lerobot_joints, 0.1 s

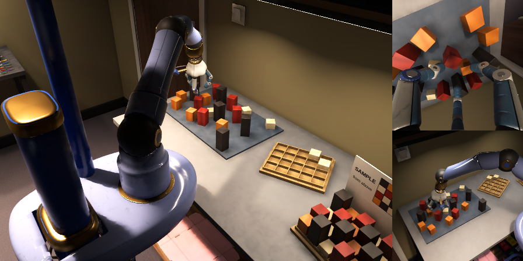R joints -37 53 6 65 -7 46 4, 563 424 131, 20 16 -97, 74 62 26, 56, tips 0 -36 146, 31 18 146, -31 18 146. Torso joints 566. Base. Camera -231 -653 817, 48 67 -57, 80 -60 -2
{"j1.pos": -37.2, "j2.pos": 53.5, "j3.pos": 5.6, "j4.pos": 65.4, "j5.pos": -6.6, "j6.pos": 46.4, "j7.pos": 4.3, "grip.pos": 39, "thumb_x.pos": 0.0, "thumb_y.pos": -36.0, "thumb_z.pos": 146.2, "index_x.pos": 31.4, "index_y.pos": 17.5, "index_z.pos": 146.3, "middle_x.pos": -30.9, "middle_y.pos": 17.6, "middle_z.pos": 146.2, "t1.pos": 566.1, "forward.pos": 0.0, "left.pos": 0.0, "turn_left.pos": 0.0}

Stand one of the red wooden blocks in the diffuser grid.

{"j1.pos": -36.9, "j2.pos": 54.2, "j3.pos": 6.0, "j4.pos": 66.0, "j5.pos": -6.8, "j6.pos": 45.1, "j7.pos": 3.3, "grip.pos": 39, "thumb_x.pos": 0.0, "thumb_y.pos": -35.3, "thumb_z.pos": 146.1, "index_x.pos": 31.3, "index_y.pos": 17.0, "index_z.pos": 146.3, "middle_x.pos": -31.0, "middle_y.pos": 17.7, "middle_z.pos": 146.1, "t1.pos": 566.0, "forward.pos": 0.0, "left.pos": 0.0, "turn_left.pos": 0.0}
